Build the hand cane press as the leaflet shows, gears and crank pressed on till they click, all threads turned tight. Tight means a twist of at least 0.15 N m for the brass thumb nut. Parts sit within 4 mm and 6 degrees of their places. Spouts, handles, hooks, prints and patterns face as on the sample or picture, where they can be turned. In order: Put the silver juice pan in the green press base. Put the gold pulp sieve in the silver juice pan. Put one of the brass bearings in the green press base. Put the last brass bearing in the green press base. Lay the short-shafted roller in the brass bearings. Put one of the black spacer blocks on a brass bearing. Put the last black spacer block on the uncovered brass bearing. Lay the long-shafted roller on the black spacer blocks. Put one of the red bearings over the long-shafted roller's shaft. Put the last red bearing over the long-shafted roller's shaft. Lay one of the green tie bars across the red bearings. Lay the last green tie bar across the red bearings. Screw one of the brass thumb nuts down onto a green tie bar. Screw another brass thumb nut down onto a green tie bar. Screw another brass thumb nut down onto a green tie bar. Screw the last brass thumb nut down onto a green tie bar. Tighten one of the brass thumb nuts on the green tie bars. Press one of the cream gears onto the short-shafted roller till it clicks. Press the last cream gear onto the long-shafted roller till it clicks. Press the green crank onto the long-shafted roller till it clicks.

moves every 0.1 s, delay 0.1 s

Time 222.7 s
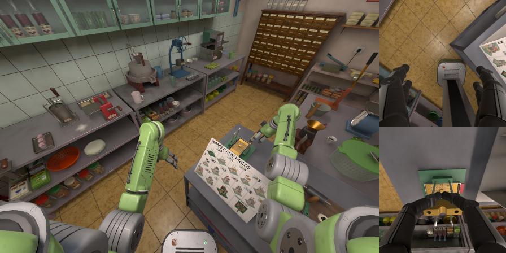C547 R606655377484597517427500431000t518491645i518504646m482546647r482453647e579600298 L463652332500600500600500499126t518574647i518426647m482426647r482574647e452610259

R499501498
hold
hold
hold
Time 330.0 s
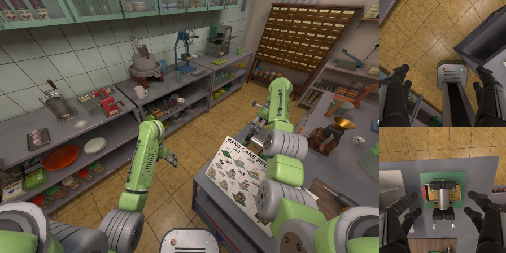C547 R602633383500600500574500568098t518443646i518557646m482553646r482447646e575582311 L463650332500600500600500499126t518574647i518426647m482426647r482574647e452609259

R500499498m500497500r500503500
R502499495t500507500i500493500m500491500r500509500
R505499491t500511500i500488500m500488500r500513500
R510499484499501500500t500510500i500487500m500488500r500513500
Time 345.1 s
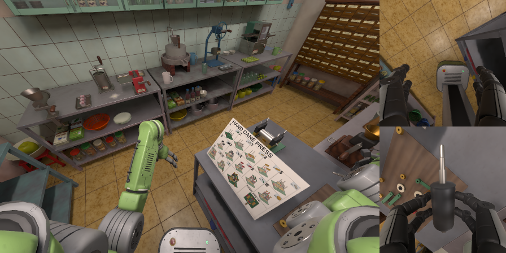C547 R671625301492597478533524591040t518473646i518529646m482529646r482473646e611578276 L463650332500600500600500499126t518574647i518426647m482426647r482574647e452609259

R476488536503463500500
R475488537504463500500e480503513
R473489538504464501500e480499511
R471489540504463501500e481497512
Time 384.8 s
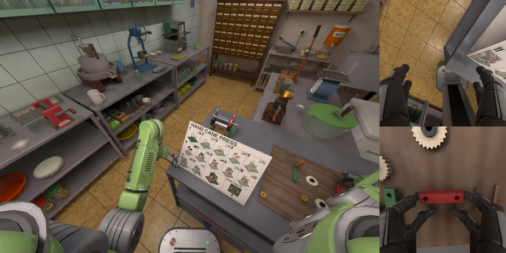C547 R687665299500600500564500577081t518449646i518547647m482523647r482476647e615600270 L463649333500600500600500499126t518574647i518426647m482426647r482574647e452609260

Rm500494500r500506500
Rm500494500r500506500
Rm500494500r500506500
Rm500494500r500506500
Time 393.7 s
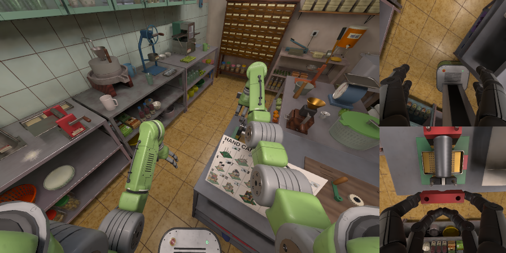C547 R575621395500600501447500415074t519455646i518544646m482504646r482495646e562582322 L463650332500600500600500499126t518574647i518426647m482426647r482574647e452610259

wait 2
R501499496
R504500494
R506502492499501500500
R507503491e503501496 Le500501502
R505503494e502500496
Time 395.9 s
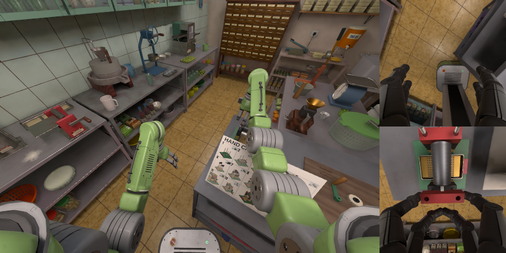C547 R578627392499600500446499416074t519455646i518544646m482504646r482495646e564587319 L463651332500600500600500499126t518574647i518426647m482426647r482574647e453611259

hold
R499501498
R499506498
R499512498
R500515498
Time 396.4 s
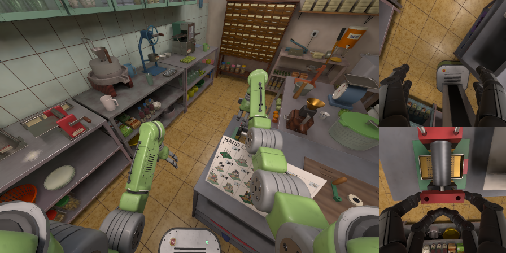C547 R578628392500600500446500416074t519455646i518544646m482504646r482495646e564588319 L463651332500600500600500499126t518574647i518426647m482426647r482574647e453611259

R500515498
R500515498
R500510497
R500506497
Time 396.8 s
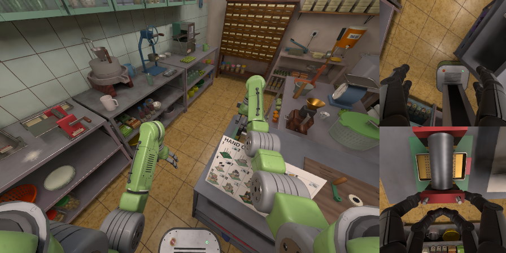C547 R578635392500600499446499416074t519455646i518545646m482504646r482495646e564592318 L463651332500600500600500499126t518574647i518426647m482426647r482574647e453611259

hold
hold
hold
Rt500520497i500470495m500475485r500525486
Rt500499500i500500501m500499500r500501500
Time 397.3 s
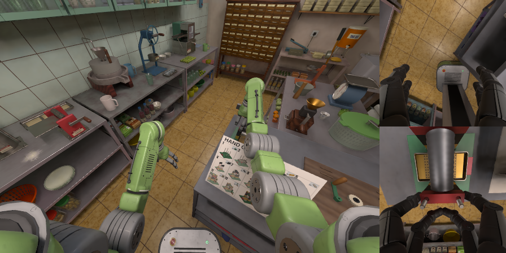C547 R578637392500600500446500416074t518455646i518545647m482504646r482495646e564593318 L463651332500600500600500499126t518574647i518426647m482426647r482574647e453611259

Ri500501500m500501500r500499500
R500497498t500499500i500501500m500501499r500499499
Rt500499500i500501500m500501499r500499499
R499497498t500498500i500502500m500502499r500498499
R499494498t500493500i500508500m500512500r500488500
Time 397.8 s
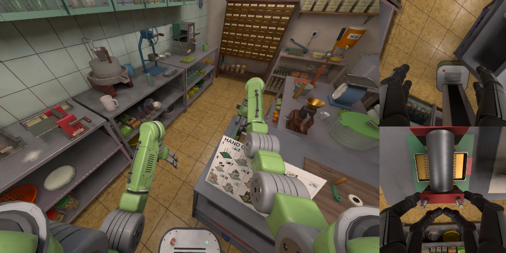C547 R578637392500600500446499416080t518452646i518547647m482507646r482492646e564593318 L463651332500600500600500499126t518574647i518426647m482426647r482574647e453611259

R499492499t500488501i500513500m500523501r500477501
R499487499t500486501i500516500m500532501r500468501
R499481498t500487500i500517499m500535500r500464500
R499476498t500485499i500517498m500536500r500465500
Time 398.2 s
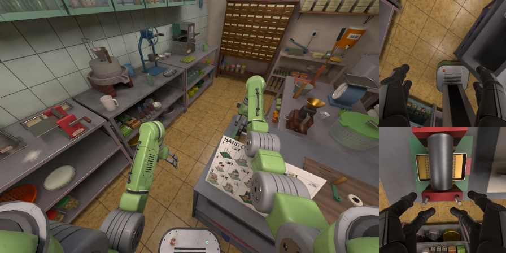C547 R578635392500600500446499416100t518441647i518557647m482523647r482477647e564591319 L463651332500600500600500499126t518574647i518426647m482426647r482574647e453611259

R500474498t500484496i500517494m500530499r500471499
R500478498t500483491i500517491m500524498r500477498
R499486498t500483488i500518488m500520495r500481495
R499493499t500483487i500519488m500518492r500482492
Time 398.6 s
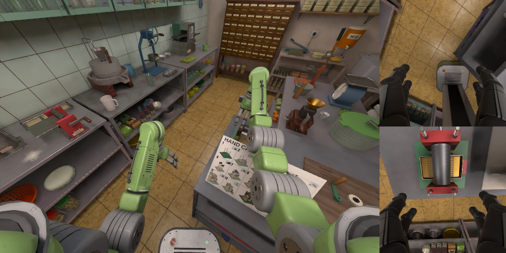C547 R578624392500600500446500416126t518419643i518581642m482568647r482432647e564585319 L463651332500600500600500499126t518574647i518426647m482426647r482574647e453611259

R499497499t500488491i500512492
Rt500496497i500505497
Rt500502501i500499501m500503498
Rt500504503i500497502
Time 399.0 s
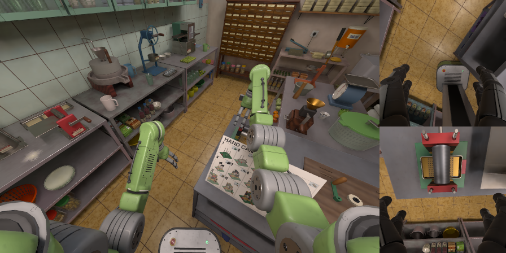C547 R578623392500600500446499416126t518402630i518597632m482585640r482415639e564583320 L463651332500600500600500499126t518574647i518426647m482426647r482574647e453611259

Rt500504504i500495503r500499500
Rt500504504i500495503
Rt500504503i500495503
Rt500505503i500495503
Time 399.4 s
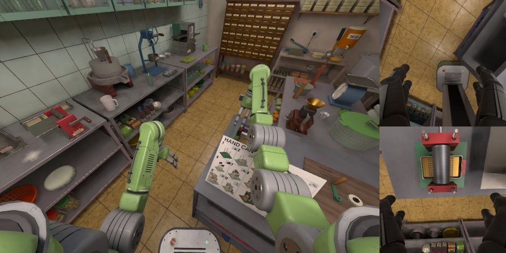C547 R578623392500600500446499416126t518407635i518593634m482586639r482413639e564583320 L463651332500600500600500499126t518574647i518426647m482426647r482574647e453611259

Rt500505503i500495503 B500499500
Ri500496503 B496491500
B488478500
Ri500499501 B482466500
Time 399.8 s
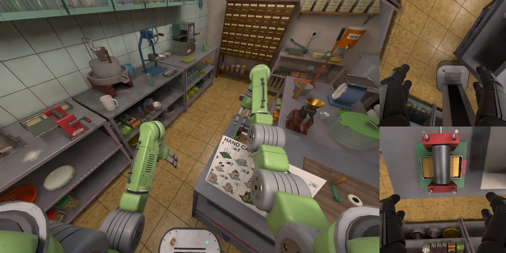C547 R578623392500600499446500416126t518413638i518588638m482586639r482413639e565583319 L464651332500600500600500499126t518574647i518426647m482426647r482574647e454611259

B479462500
B481465500
B488477500
hold
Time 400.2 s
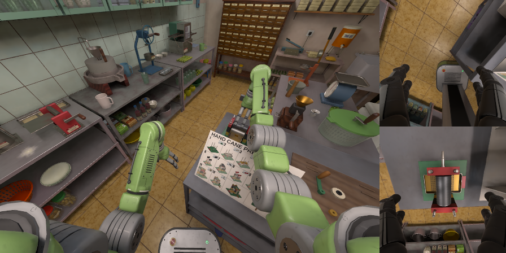C547 R578623392499600500446499416126t518414639i518587639m482586639r482413639e563583320 L463650332500600500600500499126t518574647i518426647m482426647r482574647e451611260

hold
hold
hold
hold
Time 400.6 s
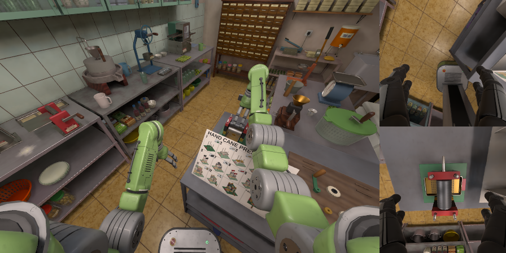C547 R577623392500600499446499416126t518414639i518587639m482586639r482413639e564583319 L463651332500600499600500499126t518574647i518426647m482426647r482574647e453611259

R508498493
hold
hold
hold
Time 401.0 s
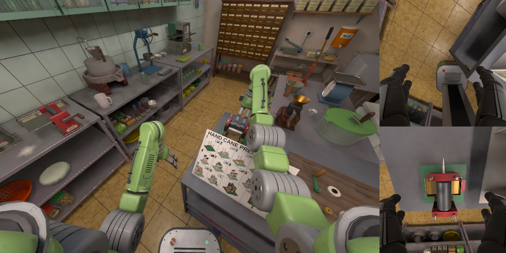C547 R578623392499600500446499416126t518414639i518587639m482586639r482413639e563583320 L463651332500600500600500499126t518574647i518426647m482426647r482574647e452611260

hold
R502499495
R507499490
R513499484500501500500
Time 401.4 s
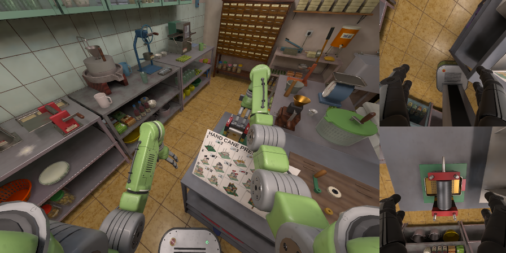C547 R579623391500600499446499416126t518414639i518587639m482586639r482413639e565584319 L464651332500600500600500499126t518574647i518426647m482426647r482574647e453611259

R518500479500503500500
R525501472500506501500
R531502466500509501500
R536504461500512501500
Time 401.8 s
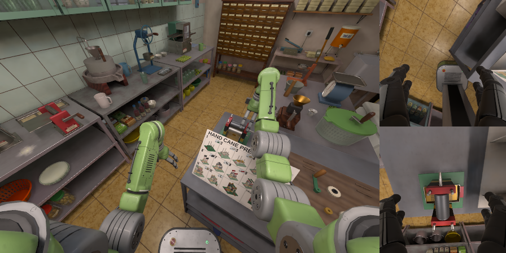C547 R586623383499600500443500418126t518414639i518587639m482586639r482413639e568587313 L463651332500600500600500499126t518574647i518426647m482426647r482574647e452611259

R539506457500515500500
R541508455500517500500
R541509456501518501500
R541510456501520501500
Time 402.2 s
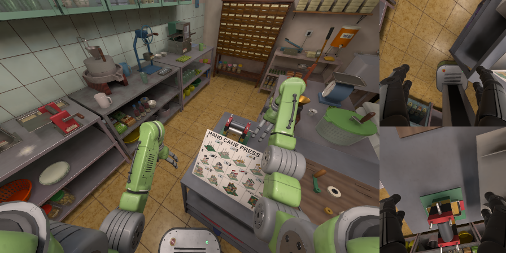C547 R600625368499600501429500430126t518414639i518587639m482586639r482413639e574592299 L463651332500600500600500499126t518574647i518426647m482426647r482574647e452611259

R540511456500521501500
R540513457500522501500
R540513457501522500500
R539513457501522500500
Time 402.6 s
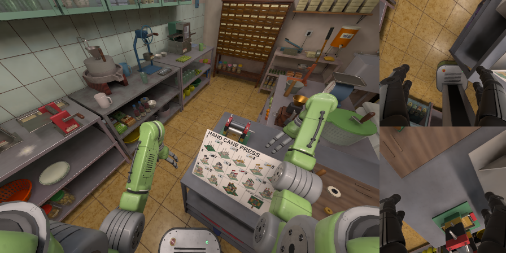C547 R621631348498600504409500458126t518414639i518587639m482586639r482413639e580597287 L463651332500600500600500499126t518574647i518426647m482426647r482574647e452611260

R539513457501523500500
R539514457501523500500
R539514457501524500500
R539513457501523499500
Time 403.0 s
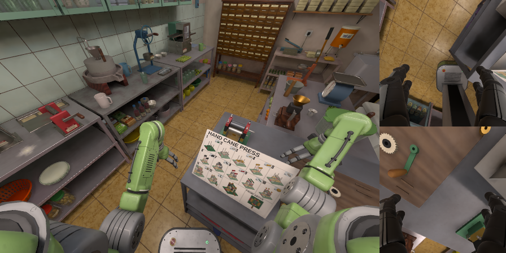C547 R638637330499600507400499491126t518414639i518587639m482586639r482413639e586602277 L463651333500600500600500499126t518574647i518426647m482426647r482574647e452611260

R539514457501523499500
R539513457501523499500
R539512457501522499500
R539511458501521498500
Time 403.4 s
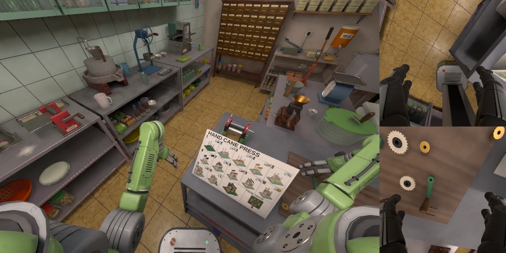C547 R656644311502600508403499526126t518414639i518587639m482586639r482413639e592606269 L463651333500600500600500499126t518574647i518426647m482426647r482574647e452611260

R539511457501520498500
R539510457501519499500
R539509457501518499500
R540507457501517498500
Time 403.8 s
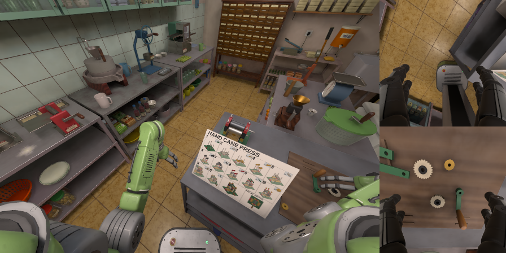C547 R673649293505599509416499554126t518414639i518587639m482586639r482413639e600607262 L463651333500600500600500499126t518574647i518426647m482426647r482574647e452611260

R539506457500515498500
R537504461500512498500
R533502465500508498500
R527500471500505498500
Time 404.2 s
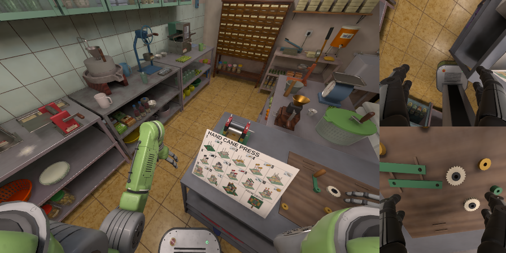C547 R690652275508599508430499571126t518414639i518587639m482586639r482413639e611604255 L463651333500600500600500499126t518574647i518426647m482426647r482574647e452611260

R520499478
R513498485
R507498490
R503499496
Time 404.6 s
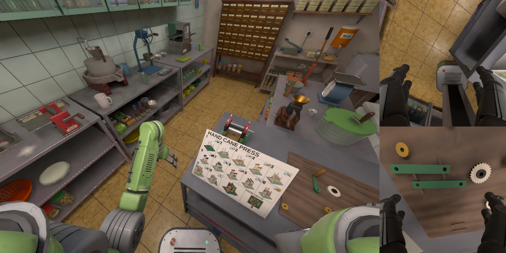C547 R699653266509599508434500575126t518414639i518587639m482586639r482413639e618599251 L463651333500600500600500499126t518574647i518426647m482426647r482574647e452611260

hold
hold
hold
hold
hold
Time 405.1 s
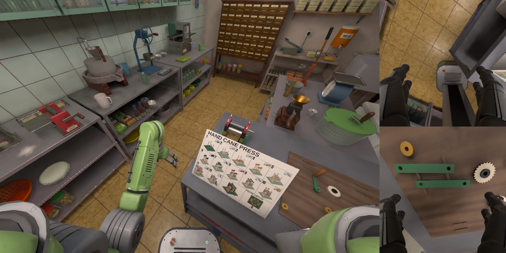C547 R701653264510599508433501574126t518414639i518587639m482586639r482413639e619598251 L463651333500600500600500499126t518574647i518426647m482426647r482574647e452611260

R499502498
R499505497
R499511495500501501500
R500515494
R500517495
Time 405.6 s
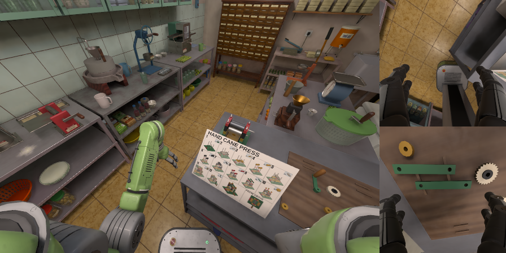C547 R701656263509599508434500575126t518414639i518587639m482586639r482413639e619599251 L463651333500600500600500499126t518574647i518426647m482426647r482574647e452611260

R500517496
R499516497
R499514498
R499510499
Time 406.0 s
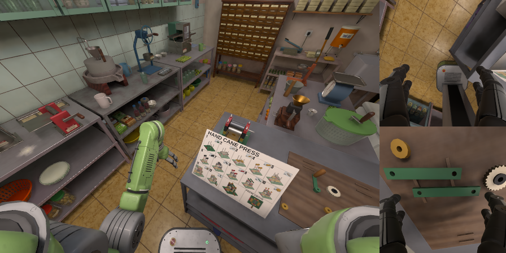C547 R701663262509599508434500575126t518414639i518587639m482586639r482413639e619601250 L463651333500600500600500499126t518574647i518426647m482426647r482574647e452611260

R499507499
hold
hold
hold
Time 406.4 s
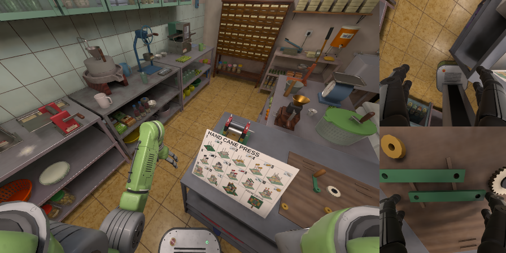C547 R702667262509599508434500575126t518414639i518587639m482586639r482413639e619602250 L463651333500600500600500499126t518574647i518426647m482426647r482574647e452611260

Rt500504503i500494504m500496503r500506504
hold
Rt500504503i500499500m500495503r500506504
Rt500504502i500501499m500495503r500506503
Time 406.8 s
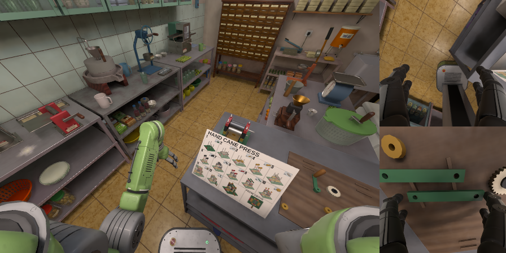C547 R702667262509599508434500575126t518417641i518584641m482583641r482418642e619602250 L463651333500600500600500499126t518574647i518426647m482426647r482574647e452611260

Rt500503502m500495503r500506503
Rt500503502m500496503r500506503
Rt500503502m500496503
Rt500503502m500495503r500504502
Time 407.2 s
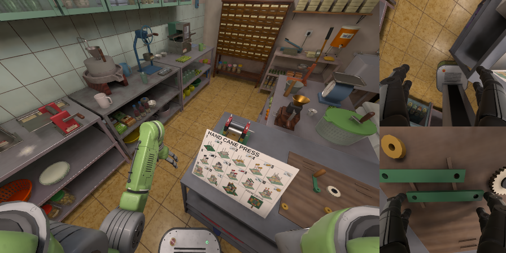C547 R702667262509599508434500575126t518421644i518585640m482578644r482425646e619602250 L463651333500600500600500499126t518574647i518426647m482426647r482574647e452611260

Rt500503502m500493502r500505501
Rt500503502m500493501r500506500
Rt500503501
Rt500504501m500496500r500504500
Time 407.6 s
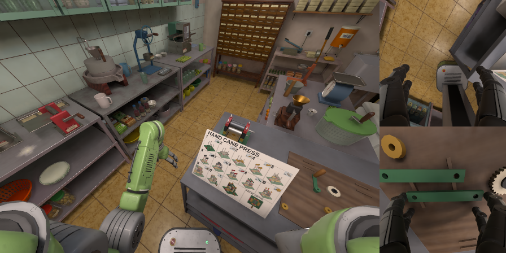C547 R702667262509599508434500575126t518425646i518585640m482570647r482432647e619602250 L463651333500600500600500499126t518574647i518426647m482426647r482574647e452611260

Rt500501500m500496500r500505500
Rt500498499m500496500
Rt500497499m500496500r500504500
Rm500497499r500504500
Rm500497500r500504500
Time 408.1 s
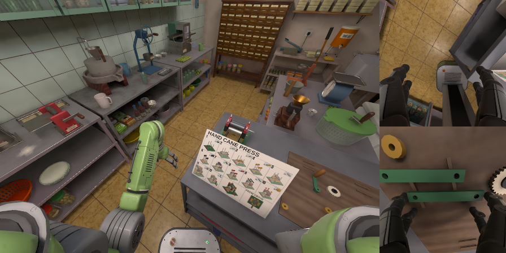C547 R702667262509599508434500575126t518424646i518585640m482563647r482438647e619602250 L463651333500600500600500499126t518574647i518426647m482426647r482574647e452611260

Rm500496500r500504500
Rm500495500r500504500
Rr500504500
Rm500496500r500504500
Rm500496500r500504500
Rm500495500r500505500
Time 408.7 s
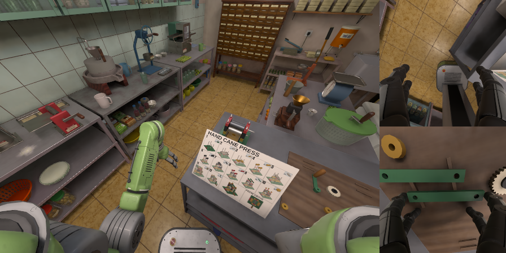C547 R702667262509599508434500575126t518424646i518585640m482556647r482445647e619602250 L463651333500600500600500499126t518574647i518426647m482426647r482574647e452611260

Rm500496500r500505500
Rm500495500r500505500
Rm500495500r500505500
Rm500495500r500505500
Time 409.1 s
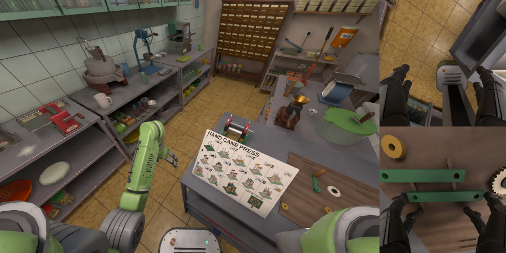C547 R702667262509599508434500575126t518424646i518585640m482552647r482450647e619602250 L463651333500600500600500499126t518574647i518426647m482426647r482574647e452611260

Rm500495500r500505500
Rm500495500r500505500
Rm500495500r500505500
Rm500495500r500505500
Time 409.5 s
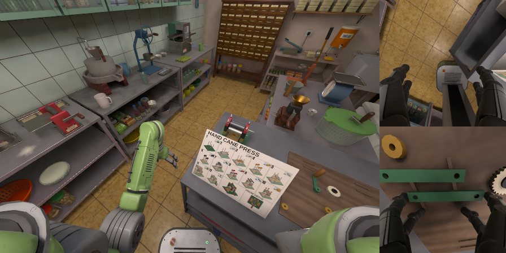C547 R702667262509599508434500575126t518424646i518585640m482545647r482455647e619602250 L463651333500600500600500499126t518574647i518426647m482426647r482574647e452611260

R498500499m500495500r500505500
Rm500495500r500505500
Rm500495500r500505500
Rm500495500r500505500
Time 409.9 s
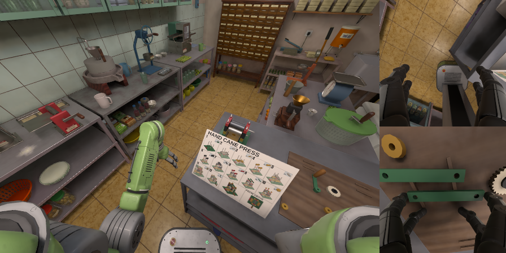C547 R702667262509599508434500575126t518424646i518585640m482539647r482458647e619602250 L463651333500600500600500499126t518574647i518426647m482426647r482574647e452611260

R498499499501501500500m500495500r500505500
Rm500495500r500505500
Rm500495500r500505500
Rm500495500r500505500
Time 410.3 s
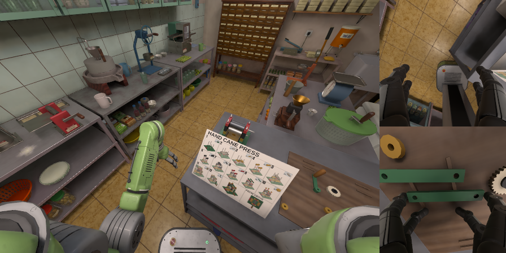C547 R702667262509599508434500575126t518424646i518585640m482534647r482461647e619602250 L463651333500600500600500499126t518574647i518426647m482426647r482574647e452611260

Rm500495500r500505500
R499499499500500500500m500495500r500505500
Rm500495500r500505500
Rm500495500r500505500
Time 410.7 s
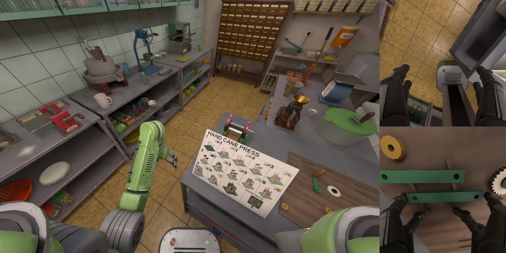C547 R701667262509599508434500575126t518424646i518585640m482528647r482468647e619602250 L463651333500600500600500499126t518574647i518426647m482426647r482574647e452611260

Rm500495500r500505500
Rm500495500r500505500
Rm500495500r500505500
Rm500495500r500505500
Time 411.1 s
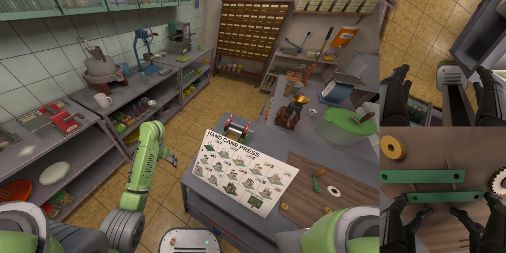C547 R702667262509599508434500575126t518424646i518585640m482522647r482474647e619602250 L463651333500600500600500499126t518574647i518426647m482426647r482574647e452611260

Rm500495500r500505500
Rm500495500r500505500
Rm500495500r500505500
R499497500m500495500r500505500
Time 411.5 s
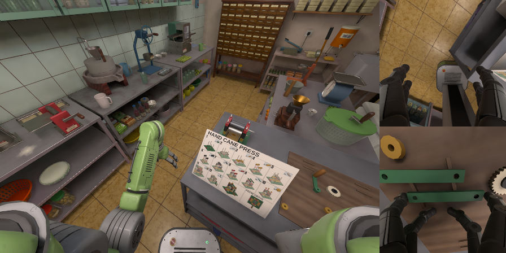C547 R702667262509599508434500575126t518424646i518585640m482516647r482479647e619602250 L463651333500600500600500499126t518574647i518426647m482426647r482574647e452611260

R499493499m500494500r500505500
R497486501m500494500r500505500
R494480505m500494500r500505500
R486480514m500494500r500505500
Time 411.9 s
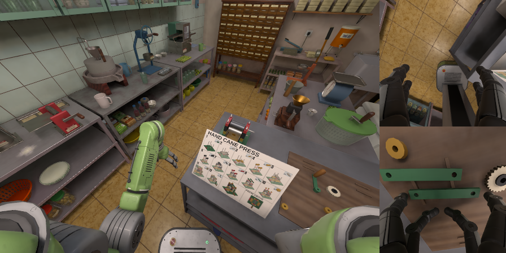C547 R701663262509599508434500575126t518424645i518585640m482509647r482485647e618602250 L463651333500600500600500499126t518574647i518426647m482426647r482574647e452611260

R475487525500499500500r500505500
R467492534r500505500
R462491540500498501500r500505500
R460488543500498501500r500506500
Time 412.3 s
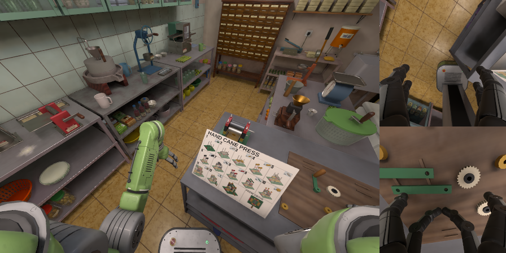C547 R690658274510599508434500575126t518424646i518585640m482505647r482490647e611606254 L463651333500600500600500499126t518574647i518426647m482426647r482574647e452611260

R460486544500498501500t500518502i500491504m500490495r500509495
R460484543501497501500t500514501i500498501m500499499r500504499
R460482542501497501500t500514500i500497503
R461480542500497501500t500511499i500499502
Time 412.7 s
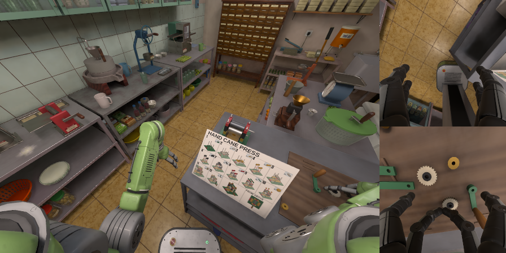C547 R673652293509599509431500572126t518438647i518581642m482506647r482492647e599609261 L463651333500600500600500499126t518574647i518426647m482426647r482574647e452611260

R461479542500497501500t500513499i500496502
R461479542500496501500t500511500i500493504
R461479542500496501500t500509500i500494503
R461478542500497501500t500506500i500495502m500497499
